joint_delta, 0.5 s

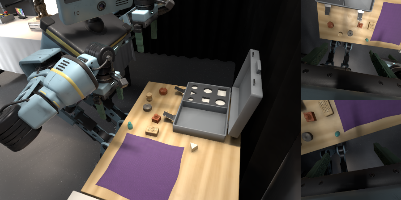R joints 136 63 -74 135 113 -105 76, 353 -260 169, 0 -1 -100, -1 -100 1, 110. L joints 153 -4 -70 69 113 -115 83, 426 -67 347, 0 0 -100, 0 -100 0, 110. Torso joints 292. Base. Camera 754 -726 667, -35 69 -63, 91 41 -7

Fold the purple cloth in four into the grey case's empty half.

R500501500500500500499500 L500499500499500500500500 B514414514
